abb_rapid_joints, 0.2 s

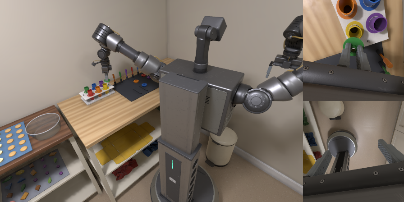R joints -31 140 54 119 -75 40 160, 426 -310 272, 0 0 -100, 0 -100 0, 110. L joints 34 137 -79 98 -54 26 24, 20 760 146, -9 8 -99, 67 74 0, 15. Torso joints 686. Base. Camera -635 -289 754, 60 54 -59, 63 -77 -7
T_ROB_R: MoveAbsJ [-31.3,140.2,54.1,118.6,-75.4,40.1,159.9], vmax, fine, tool0;
T_ROB_R: g_MoveTo 110.0;
T_ROB_L: MoveAbsJ [33.9,136.8,-79.0,98.3,-54.3,25.9,23.7], vmax, fine, tool0;
T_ROB_L: g_MoveTo 14.7;
Set_torso [685.9];
Set_base [0.0,0.0,0.0];

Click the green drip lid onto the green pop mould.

T_ROB_R: MoveAbsJ [-31.3,140.3,54.2,118.6,-75.4,40.1,160.0], vmax, fine, tool0;
T_ROB_L: MoveAbsJ [33.6,135.9,-85.3,87.6,-53.0,30.2,15.6], vmax, fine, tool0;
T_ROB_L: g_MoveTo 8.9;
